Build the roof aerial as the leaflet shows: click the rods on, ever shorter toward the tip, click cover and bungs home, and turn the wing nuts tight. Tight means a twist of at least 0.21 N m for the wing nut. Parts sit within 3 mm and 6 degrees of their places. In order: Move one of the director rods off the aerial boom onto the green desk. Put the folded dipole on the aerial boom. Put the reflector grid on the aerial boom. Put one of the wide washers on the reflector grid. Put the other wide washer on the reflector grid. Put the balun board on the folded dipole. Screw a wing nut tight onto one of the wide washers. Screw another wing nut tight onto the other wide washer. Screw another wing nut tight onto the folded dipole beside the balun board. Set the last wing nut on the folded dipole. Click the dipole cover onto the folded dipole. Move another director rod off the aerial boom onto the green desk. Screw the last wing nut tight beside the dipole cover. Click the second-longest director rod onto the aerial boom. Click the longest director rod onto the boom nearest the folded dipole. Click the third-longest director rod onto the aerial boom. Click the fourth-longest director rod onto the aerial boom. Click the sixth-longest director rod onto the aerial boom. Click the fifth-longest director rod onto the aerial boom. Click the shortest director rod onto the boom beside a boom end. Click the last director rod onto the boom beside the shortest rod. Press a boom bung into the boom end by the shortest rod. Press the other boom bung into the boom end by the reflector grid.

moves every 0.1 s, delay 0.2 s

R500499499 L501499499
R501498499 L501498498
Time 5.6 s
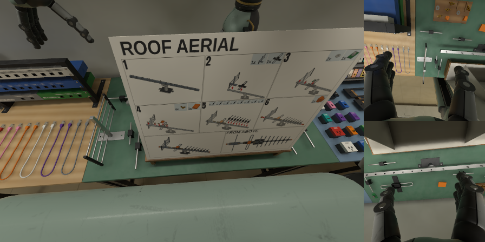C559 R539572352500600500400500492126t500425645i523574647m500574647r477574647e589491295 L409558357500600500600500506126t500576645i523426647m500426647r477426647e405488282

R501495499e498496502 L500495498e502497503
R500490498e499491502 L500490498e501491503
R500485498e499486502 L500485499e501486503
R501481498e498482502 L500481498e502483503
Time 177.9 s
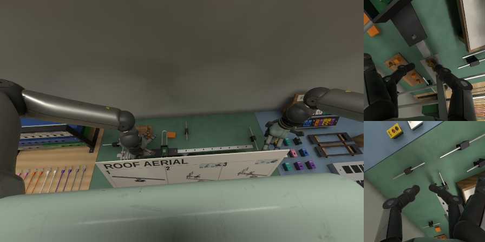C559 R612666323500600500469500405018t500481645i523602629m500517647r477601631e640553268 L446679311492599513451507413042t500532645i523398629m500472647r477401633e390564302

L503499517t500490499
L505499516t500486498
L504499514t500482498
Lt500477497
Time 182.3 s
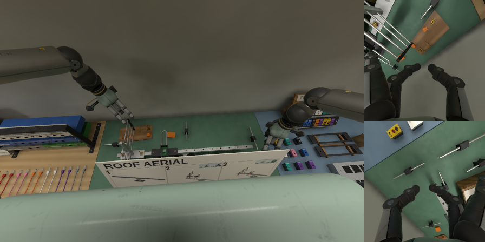C559 R612666323500600500469500405018t500481645i523602629m500517647r477601631e640554268 L417645352518598502435510576014t500517645i523403634m500485647r477397629e375541289

L483546488500522500500e503527506
L489555491500514501500
L494558494500507501500i500496497
L497559495
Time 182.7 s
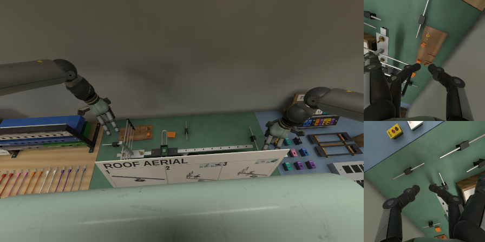C559 R612665323500600500469500405018t500481645i523602629m500517647r477601631e640554268 L407658346518598495468511594014t500517645i523403634m500485647r477397629e373548288

L499556497
L501547498i500496496
L501538498
L501527498i500496497
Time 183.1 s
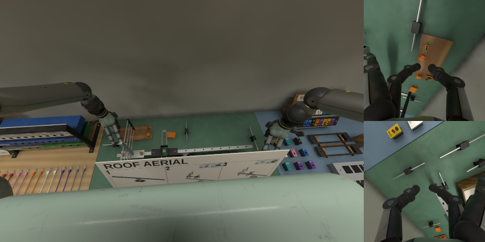C559 R612666323500600500469500405018t500481645i523602629m500517647r477601631e640554268 L405684344517598493474511596014t500517645i523401632m500485647r477397629e379563293

L500518499
L500508500
hold
hold
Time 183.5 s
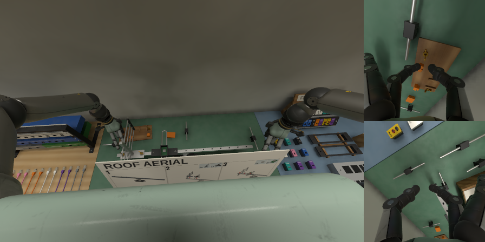C559 R612666323500600500469500405018t500481645i523602629m500517647r477601631e640554268 L406697344517598493473511596014t500517645i523399630m500485647r477397629e384571295

hold
L500504498
L501508498t500499500m500502500
L502512497t500498499i500501501m500504498r500501501
L502513498t500494498i500505504m500509496r500504504
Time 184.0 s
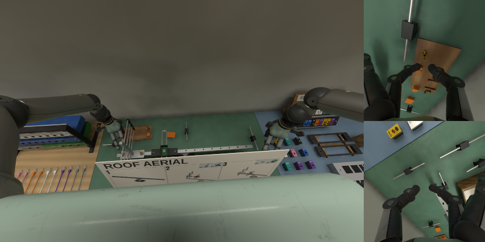C559 R612666323500600500469500405018t500481645i523602629m500517647r477601631e640554268 L406698344517598494473511596014t500517645i523397629m500485647r477397629e385572295

L502513498t500498500i500501500m500503500r500500499
L502510498t500497501m500502502r500499499
L501506498t500498501i500497498m500500502
Lt500497501m500503501
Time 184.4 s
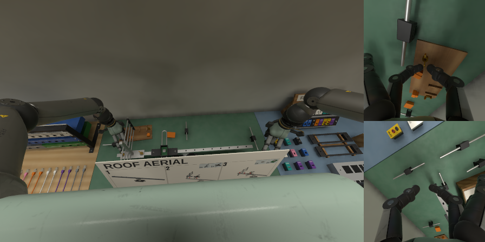C559 R612666323500600500469500405018t500481645i523602629m500517647r477601631e640554268 L407704343517598494473511596005t500514644i523400631m500491644r477400631e387576296

L499500499501499500500t500496500m500505500
Lt500495500m500505500
Lt500495500
Lt500497498i500501501m500506497r500501501
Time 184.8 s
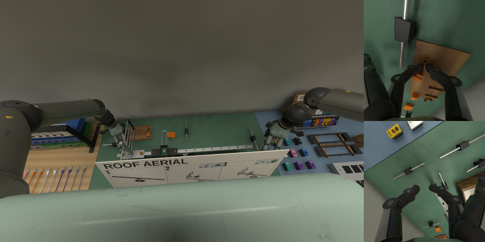C559 R612666323500600500469500405018t500481645i523602629m500517647r477601631e640554268 L407706343517598494473510596002t500511645i523397628m500492647r477397629e388578296

L500498499t500494496i500504503m500512493r500505505
L500492499t500491495i500507506m500518491r500506505
L500485499t500490495m500516492r500506505
L499474499500502500500i500506505r500506505
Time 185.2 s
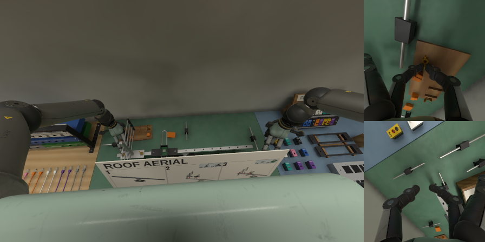C559 R612666323500600500469500405018t500481645i523602629m500517647r477601631e640554268 L407706343517598494472510596000t500510645i523398630m500493647r477398630e388578296

L499465498499505500500i500506505r500506505
L500455499500510499500i500507505r500507505
L501449499500516499500
L502443500500524500500
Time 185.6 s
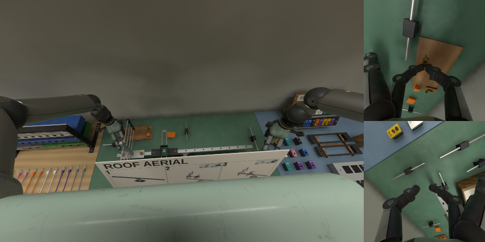C559 R612666323500600500469500405018t500481645i523602629m500517647r477601631e640554268 L407695343516598494476510596000t500510644i523405636m500494646r477405636e383570294

L504440500499531500500r500504502e499466503
L508440500499535500500i500498499r500505503e502470504
L512441501499537500500
L518443502499537501500r500505503
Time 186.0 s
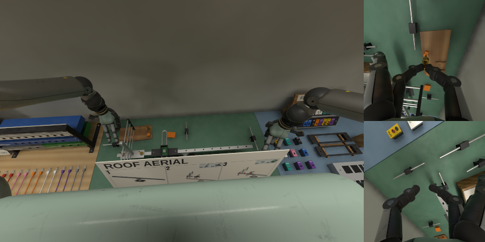C559 R612666323500600500469500405018t500481645i523602629m500517647r477601631e640554268 L408672343514598489509509599000t500510644i523414642m500494646r477411640e379555293

L525447504499537500500
L533460504499534500500
L539473505500531500500
L547486505500532500500
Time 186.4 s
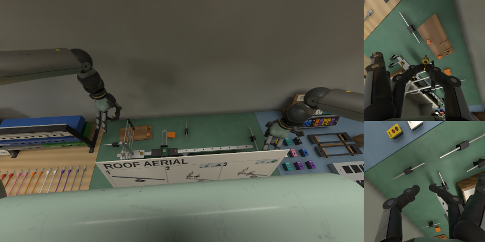C559 R612666323500600500469500405018t500481645i523602629m500517647r477601631e640554268 L415647344506599484560510579000t500510644i523411640m500494646r477417643e383540296

L554495504500534500500
L558502497500536501500
L557507489500537501500e548495522
L554512479500538500500
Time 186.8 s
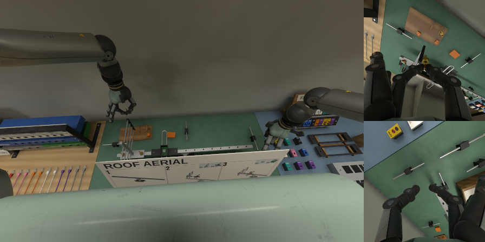C559 R612666323500600500469500405018t500481645i523602629m500517647r477601631e640554268 L435640347497599483591510541000t500510644i523411640m500494646r477418644e397534306

L547516471500537499500
L535519463500535499500
L523520458500533500500
L508521453500530500500
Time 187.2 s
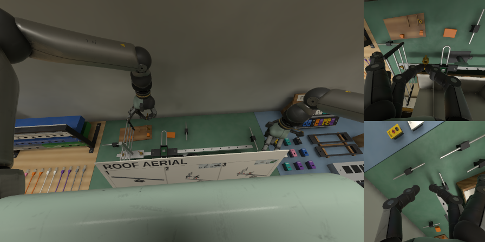C559 R611666323500600500469500405018t500481645i523602629m500517647r477601631e639554267 L458645339488598488599510486000t500510644i523411640m500494646r477418644e414533313

L495522449500526500500
L488527449500520499500e489525500
Re499499502 L486531456500514499500e488535500
L489534471500507500500e491540501
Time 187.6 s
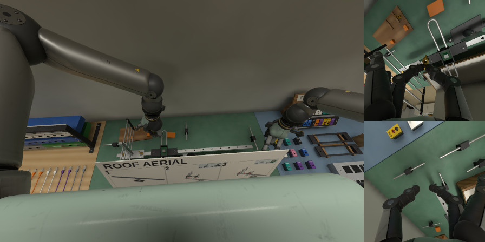C559 R611666323500600500469500405018t500481645i523602629m500517647r477601631e639554268 L463655319483598494582511444000t500510644i523411640m500494646r477418644e418536315

L494534485500503500500e495537500
L497529493e501527500
L499519498e502516500
L500508499e503507500
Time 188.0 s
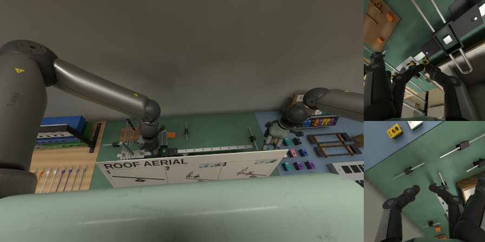C559 R612666323500600500469500405018t500481645i523602629m500517647r477601631e639553268 L459669306483599497574510433000t500510644i523411640m500494646r477418644e415552315

Le501502500
hold
hold
hold
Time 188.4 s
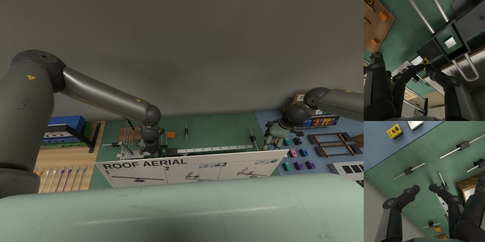C559 R611666323500600500469500405018t500481645i523602629m500517647r477601631e639553268 L459674306483598497574510433000t500510644i523411640m500494646r477418644e415556315

hold
L499500499
L499502499
L498504499
L498504499
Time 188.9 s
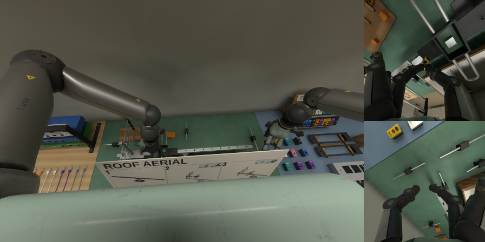C559 R611666323500600500469500405018t500481645i523602629m500517647r477601631e639553268 L459674306483599497574510433000t500510644i523411640m500494646r477418644e415556315

L499503499
L500502499e496509498
L499502498e494511497
L498503498e495511497
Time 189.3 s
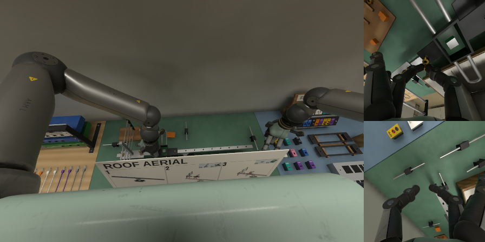C559 R611666323500600500469500405018t500481645i523602629m500517647r477601631e639553268 L459676306483599497574510433000t500510644i523411640m500494646r477418644e415557315

L499504499e497509498
L500503499
L500502499
hold
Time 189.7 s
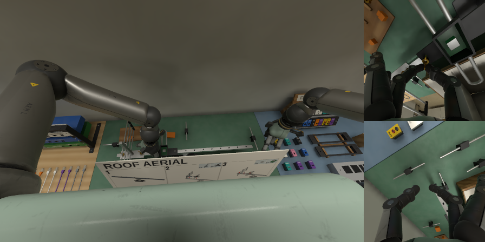C559 R611666323500600500469500405018t500481645i523602629m500517647r477601631e639553268 L459678306483599497574510433000t500510644i523411640m500494646r477418644e413562314

L499499499
hold
hold
hold
hold
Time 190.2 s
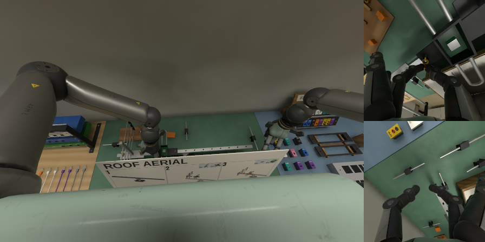C559 R612666323500600500469500405018t500481645i523602629m500517647r477601631e639553268 L459678306483599497574510433000t500510644i523411640m500494646r477418644e413562314

hold
L499500500501508500500t500492497m500513494
L499501500500515500500t500497499m500505498
L498500500500517500500t500501500m500499500
L498500501500516500500
L498500501500513500500t500501500m500499500
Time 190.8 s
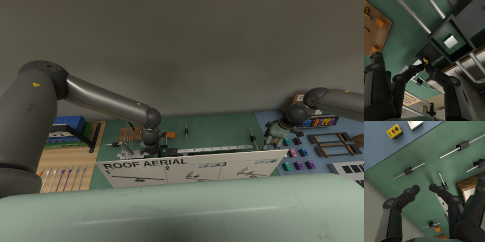C559 R611666323500600500469500405018t500481645i523602629m500517647r477601631e639553268 L459678306483599499564510424000t500510644i523411640m500494646r477418644e414562314

L498499501501509500500
L501498501504505502500t500501500m500497500
L503497502506502504500t500505499i500497498m500493500r500495497
L503496502t500510499i500493495m500489500r500489493
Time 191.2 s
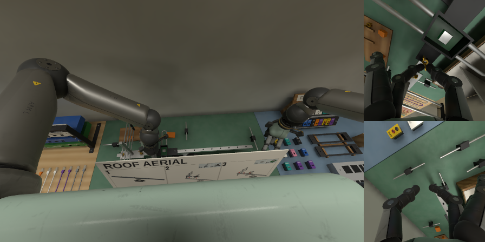C559 R611666323500600500469500405018t500481645i523602629m500517647r477601631e639553268 L458678307483598503550512414003t500513645i523411640m500492647r477418644e414560314

L499497503502500501500t500515499m500487500r500488492
L490498504t500515500i500495496m500487500r500488492
L482499505i500495496m500489500r500489491
L482498510t500505500r500492493
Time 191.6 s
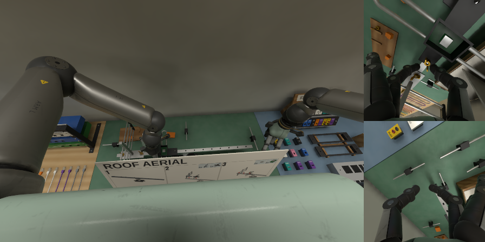C559 R611666323500600500469500405018t500481645i523602629m500517647r477601631e639553268 L459677309479597509548518414024t500523644i523406636m500481646r477408638e418560316

L487498515t500501500i500495496
L494497518t500498500r500496496
L502498518i500496496r500496496
L510499514t500496500i500496496
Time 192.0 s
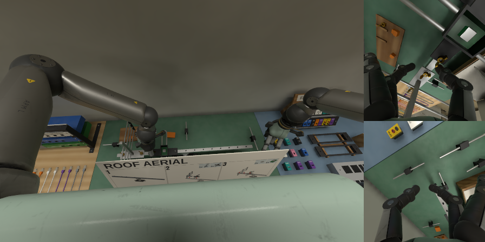C559 R612666323500600500469500405018t500481645i523602629m500517647r477601631e639553268 L453676314479597509548518414042t500533645i523402633m500473646r477402634e413558314

L516500509t500496500
L518501501t500496500
L518502494
L514502487r500496496
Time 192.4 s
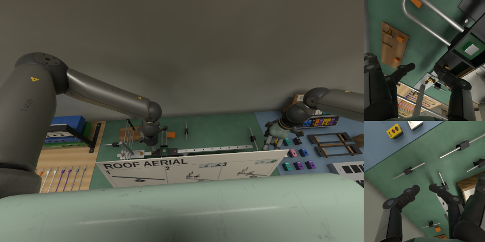C559 R612666323500600500469500405018t500481645i523602629m500517647r477601631e639553268 L457676319479597509548518414038t500528645i523402633m500472646r477403634e416557315

L508502482t500503501
L500502480
L493501481t500505501
L486500485t500505501
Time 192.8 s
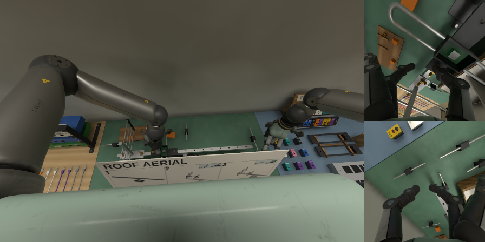C559 R611666323500600500469500405018t500481645i523602629m500517647r477601631e639553268 L462677314479597509548518414035t500525644i523402633m500472646r477403634e420559316

L481500491t500506500r500496497
L481499500
L483498507
L488497513r500496496
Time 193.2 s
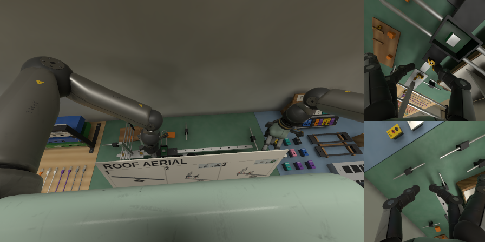C559 R611666323500600500469500405018t500481645i523602629m500517647r477601631e639553268 L456677310480598509548518414041t500531645i523402633m500472646r477402633e416560315

L494497517t500498500
L503498517t500496500r500496497
L510499514t500495499
L516500509t500494499
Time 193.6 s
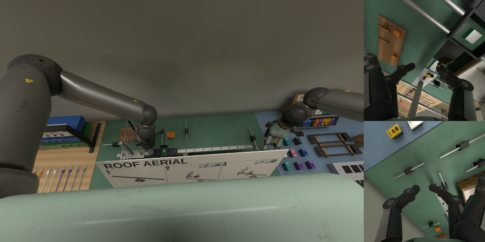C559 R612666323500600500469500405018t500481645i523602629m500517647r477601631e639553268 L453676316479597508548518414045t500535645i523402633m500472646r477401632e412558314

L519501503t500494499r500499499
L518502494
L514502487
L508502482t500502501
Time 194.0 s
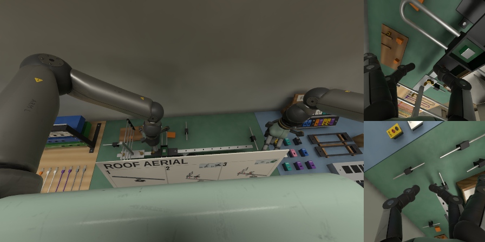C559 R612666323500600500469500405018t500481645i523602629m500517647r477601631e639553268 L459677319479597509548518414037t500527644i523402633m500472646r477397629e417558315

L501502480
L493501481t500505501
L486500485t500505501
L482499492t500505501
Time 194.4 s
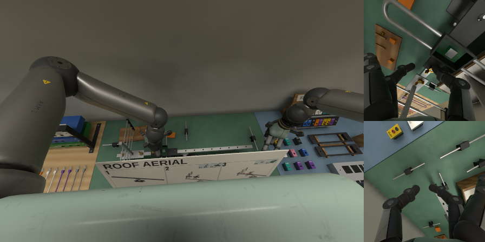C559 R611666323500600500469500405018t500481645i523602629m500517647r477601631e639553268 L461677312480597509548518414035t500526644i523402633m500472646r477398629e420560316

L481498499t500504501
L484498507
L488498513
L494498516t500498500
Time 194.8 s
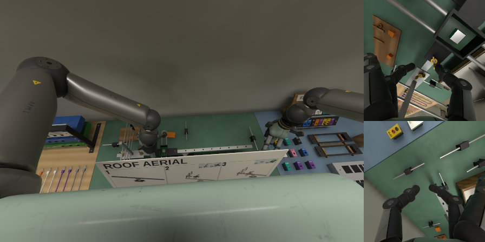C559 R611666323500600500469500405018t500481645i523602629m500517647r477601631e639553268 L455677311480598509548518414042t500532646i523402633m500472646r477398629e414560315

L501498517t500497499
L509499515t500495499
L515499511e516499505
L519500503t500495499e519502505
